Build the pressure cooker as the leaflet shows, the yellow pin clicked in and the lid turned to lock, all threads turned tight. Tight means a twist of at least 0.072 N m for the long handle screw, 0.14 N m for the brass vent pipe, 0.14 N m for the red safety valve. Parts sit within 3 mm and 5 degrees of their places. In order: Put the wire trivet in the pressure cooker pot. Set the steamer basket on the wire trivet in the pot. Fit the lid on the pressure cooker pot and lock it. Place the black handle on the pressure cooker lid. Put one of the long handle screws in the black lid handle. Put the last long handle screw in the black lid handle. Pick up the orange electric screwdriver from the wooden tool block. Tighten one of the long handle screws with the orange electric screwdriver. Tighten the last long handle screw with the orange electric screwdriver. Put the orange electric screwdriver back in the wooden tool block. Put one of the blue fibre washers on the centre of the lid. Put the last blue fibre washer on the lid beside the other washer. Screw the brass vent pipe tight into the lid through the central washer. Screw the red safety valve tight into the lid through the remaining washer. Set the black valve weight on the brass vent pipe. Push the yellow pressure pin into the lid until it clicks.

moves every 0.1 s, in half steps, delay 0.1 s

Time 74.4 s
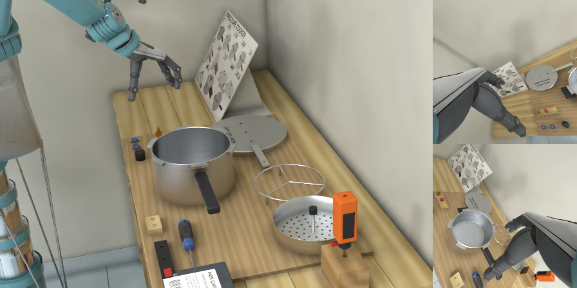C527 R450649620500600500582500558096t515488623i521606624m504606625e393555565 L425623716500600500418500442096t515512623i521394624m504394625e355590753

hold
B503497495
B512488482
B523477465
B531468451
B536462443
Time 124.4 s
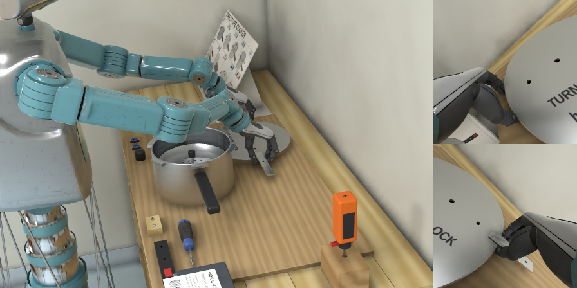C527 R514734678500600498598500519014t515532625i520560626m504561625e460665610 L500735742500600501405500470060t511490624i518415625m504415625e405676745

R488496530 Lt506501500i503501500
Lt508501500
Lt509501500i505502500
L507498471t510500500
Lt512500500i506503500
L508498468t513500501
R487496529 Lt513500501i507503500
L508498465t514500501i507504500
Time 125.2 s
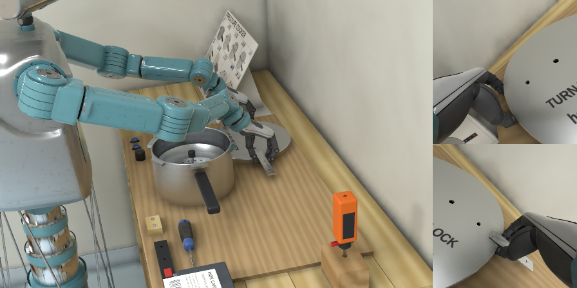C527 R515734679500600497598500519014t515532625i519561626m504561625e459665612 L500735742499600502405500469061t510491624i518414625m504415625e405676744

R486496530 Lt514499500
Lt515499500i507504500
Li507504501
Lt515499500i508505501
R484488531e490502510 L511490466t515498500e504496486
R484476531e480500511 L509476464t515498500e502490477
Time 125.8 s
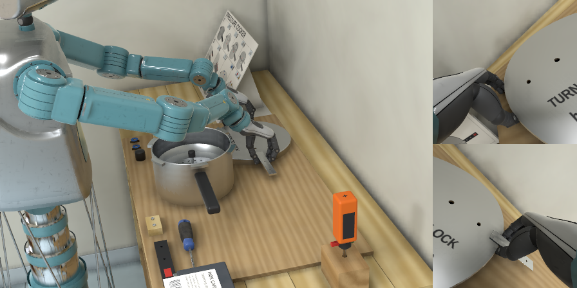C527 R515734679500600497598500518014t514532625i519561626m504561625e459665612 L500735742499600503405500469062t514492624i520415625m504415625e405676744

R484458531e473490514 L509458464i507505500e502476470
R484444531507494499500e473478517 L509442464t514497500e502466470
R482436532e476472515 L509436464i506505500e501460473
R484440534e477470516 L512440464t513496500e503460475
R485446535e480466519 L512444464e504460476
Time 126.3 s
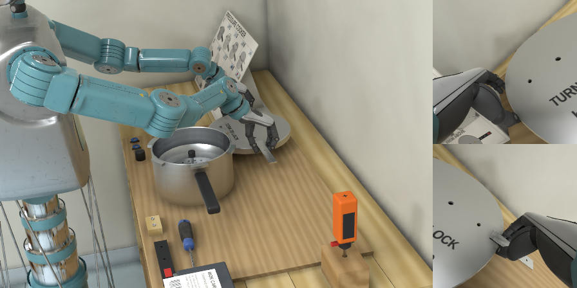C527 R515723678500600497598500518015t514532625i519562626m504562625e454662613 L499724742499600503405500469062t516493624i522416626m504415625e404669740

R485452533e480466519 L511452463t512495500e504462476
R484452534e480466519 L511452466i505505500e504460476
R484454534e481464521 L512454464t512494500e504460476
R485452533e482462519 L512452464i504505500e505458478
R487450534e482462519 L512452464e505458478
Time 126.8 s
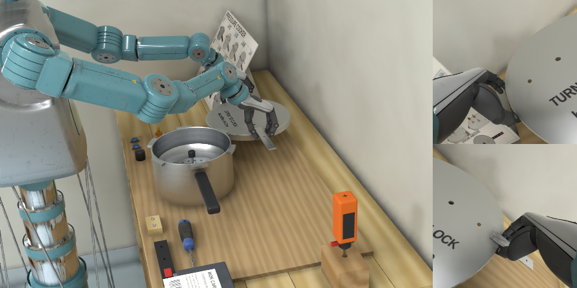C527 R515713678500600497598501518015t514532625i519562626m504562625e450653615 L499714742498600503405499469062t516492624i522415626m504415625e404659736

R485450535e482460522 L511450466e505460478
R484454534e482460522 L511454466t511494500e504460476
R484452534e482460522 L511452466t504496500i501503500m500501500e505458478
R487450534e482460522 L512450464t501493500i500504500m500502500e507456477
R487452531e480460524 L512454464t501489500i500507500m500504500e507456474
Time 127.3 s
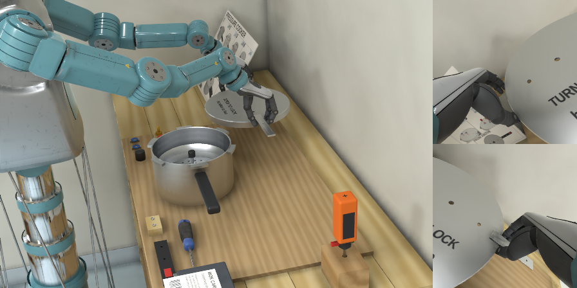C527 R515703679500600497598501518015t514532625i519562626m504562625e446643618 L499703742499600502405499469061t513491624i520415625m504415625e404647733

R487462531506492501500e479456528 L510464468e509456472
R488476530e482472525 L509478470t506491500e507472477
Lt507494500i505508500m500501500e505492483
Lt507496500i505507500m500499500
Lt507498500i505506500
